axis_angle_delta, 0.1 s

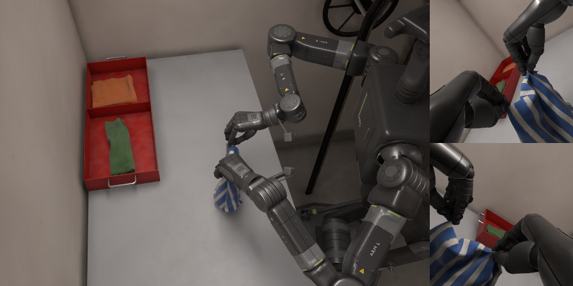R 471 41 199, 44 12 -89, 88 14 46, 0, tips 15 42 124, 22 52 126, 3 47 124, -12 47 122, -28 49 109. L 471 150 197, 31 -35 -88, -60 65 -47, 0, tips 15 -52 121, 22 -57 127, 4 -50 125, -13 -47 122, -28 -49 109. Base. Camera 439 856 1234, 6 -61 -79, -99 -11 0

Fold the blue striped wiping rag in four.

right position: 0.8 -0.1 -2.9; rotation: 0.42 -0.32 -0.85 1.2; thumb: 0.6 4.0 -2.5; index: -0.3 -2.7 -1.4; middle: 0.3 -0.8 -0.5; little: 0.0 0.0 0.0
left position: 2.1 0.1 -2.8; rotation: 0.00 -0.08 -1.00 5.5; thumb: 0.6 -3.0 -2.0; index: -0.3 2.8 -1.3; middle: 0.0 1.1 -0.5; ring: 0.0 0.0 0.0; little: 0.0 -0.1 0.0
base: 0.0 0.0 0.0
